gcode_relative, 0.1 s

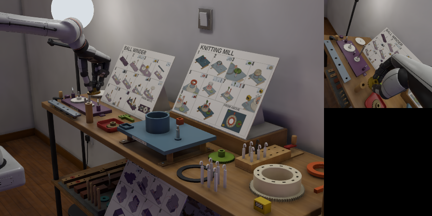R 526 -38 159, 4 1 -100, 90 44 4, 14, tips 21 48 177, 33 85 179, 9 83 178, -14 61 79, -31 59 72. Base. Camera -296 -1737 638, 54 79 -30, 82 -57 -2

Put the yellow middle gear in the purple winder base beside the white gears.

G91 G1 X-1.0 Y24.2 Z-2.7 A0.1 B0.1 C1.5 S0.5
